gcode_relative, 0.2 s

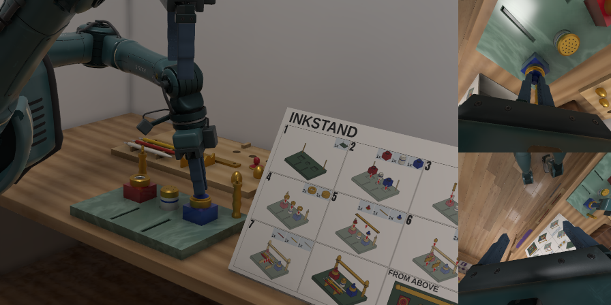R 332 -117 401, 0 0 -100, 0 100 0, 110. L 412 214 89, 17 -5 -98, 32 95 0, 13. Base. Camera 213 -1132 613, 17 93 -32, 98 -17 3

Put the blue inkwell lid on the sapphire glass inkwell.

T2 G91 G1 X0.1 Y0.0 Z-0.5 A0.0 B-0.1 C-0.5 S28.2
